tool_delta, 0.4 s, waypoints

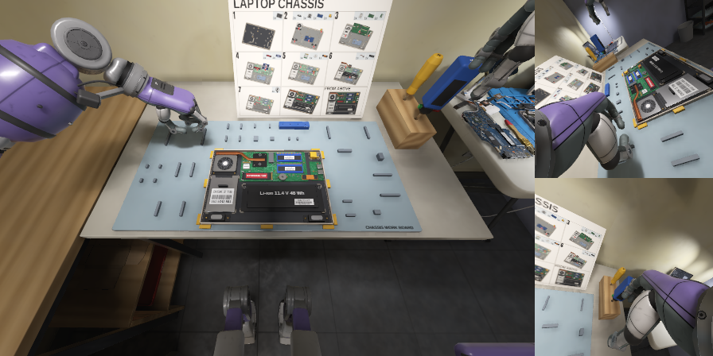R 337 161 280, 0 100 3, 50 -2 87, 68, tips 15 5 125, 21 88 125, 4 88 126, -12 89 121. L -200 345 336, 0 100 0, -99 0 -17, 4, tips 17 -33 107, 18 -61 108, 7 -43 74, -10 -40 66. Base. Head 0 60. Camera 424, 0 87 50, 100 0 0

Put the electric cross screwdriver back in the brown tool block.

R501496500501500500499t501500500i500500500r500500501 L500500500500500500501t500500500i500500500m500500500r500500500 B500500500 E500500
